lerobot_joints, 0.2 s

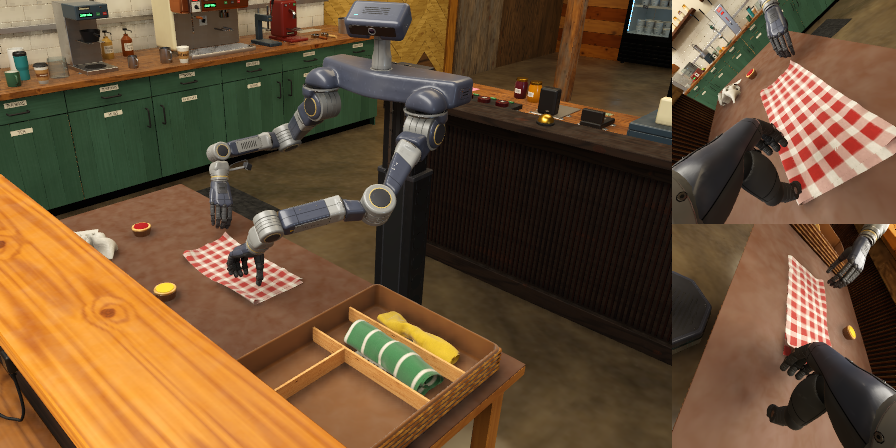R joints -84 -53 91 89 78 -74 -76, 390 -397 38, 6 -18 -98, 45 88 -13, 54, tips 15 12 124, 21 81 125, 4 82 125, -13 82 122, -28 83 109. L joints 6 64 -60 36 88 -73 -78, 591 4 65, 1 -1 -100, 8 100 -1, 55, tips 15 -12 124, 21 -82 125, 4 -82 125, -12 -82 122, -28 -84 109. Torso joints 649. Base. Camera 1497 1202 964, -65 -62 -44, -69 72 0
{"right_j1.pos": -84.3, "right_j2.pos": -52.6, "right_j3.pos": 90.8, "right_j4.pos": 89.2, "right_j5.pos": 78.5, "right_j6.pos": -74.1, "right_j7.pos": -76.4, "right_grip.pos": 56, "right_thumb_x.pos": 14.9, "right_thumb_y.pos": 12.5, "right_thumb_z.pos": 124.2, "right_index_x.pos": 20.9, "right_index_y.pos": 81.3, "right_index_z.pos": 125.2, "right_middle_x.pos": 3.6, "right_middle_y.pos": 81.6, "right_middle_z.pos": 125.4, "right_ring_x.pos": -12.7, "right_ring_y.pos": 81.7, "right_ring_z.pos": 121.8, "right_little_x.pos": -27.8, "right_little_y.pos": 83.4, "right_little_z.pos": 109.2, "left_j1.pos": 6.3, "left_j2.pos": 63.9, "left_j3.pos": -59.7, "left_j4.pos": 35.5, "left_j5.pos": 88.0, "left_j6.pos": -73.2, "left_j7.pos": -78.0, "left_grip.pos": 58, "left_thumb_x.pos": 15.1, "left_thumb_y.pos": -11.6, "left_thumb_z.pos": 124.2, "left_index_x.pos": 20.8, "left_index_y.pos": -81.7, "left_index_z.pos": 125.0, "left_middle_x.pos": 3.8, "left_middle_y.pos": -82.2, "left_middle_z.pos": 125.0, "left_ring_x.pos": -12.3, "left_ring_y.pos": -82.3, "left_ring_z.pos": 121.5, "left_little_x.pos": -27.9, "left_little_y.pos": -84.4, "left_little_z.pos": 109.4, "t1.pos": 648.9, "forward.pos": 0.0, "left.pos": 0.0, "turn_left.pos": 0.0}

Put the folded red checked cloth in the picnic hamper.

{"right_j1.pos": -86.7, "right_j2.pos": -53.5, "right_j3.pos": 97.3, "right_j4.pos": 94.0, "right_j5.pos": 78.1, "right_j6.pos": -80.5, "right_j7.pos": -70.8, "right_grip.pos": 58, "right_thumb_x.pos": 15.0, "right_thumb_y.pos": 11.6, "right_thumb_z.pos": 124.2, "right_index_x.pos": 20.9, "right_index_y.pos": 82.0, "right_index_z.pos": 125.2, "right_middle_x.pos": 3.6, "right_middle_y.pos": 82.3, "right_middle_z.pos": 125.4, "right_ring_x.pos": -12.7, "right_ring_y.pos": 82.3, "right_ring_z.pos": 121.8, "right_little_x.pos": -27.7, "right_little_y.pos": 83.9, "right_little_z.pos": 109.1, "left_j1.pos": 4.7, "left_j2.pos": 65.1, "left_j3.pos": -58.9, "left_j4.pos": 31.4, "left_j5.pos": 89.1, "left_j6.pos": -74.4, "left_j7.pos": -82.9, "left_grip.pos": 57, "left_thumb_x.pos": 15.2, "left_thumb_y.pos": -12.2, "left_thumb_z.pos": 124.2, "left_index_x.pos": 20.8, "left_index_y.pos": -81.7, "left_index_z.pos": 124.9, "left_middle_x.pos": 3.8, "left_middle_y.pos": -82.2, "left_middle_z.pos": 124.9, "left_ring_x.pos": -12.2, "left_ring_y.pos": -82.5, "left_ring_z.pos": 121.5, "left_little_x.pos": -27.9, "left_little_y.pos": -84.5, "left_little_z.pos": 109.3, "t1.pos": 648.7, "forward.pos": 0.0, "left.pos": 0.0, "turn_left.pos": 0.0}
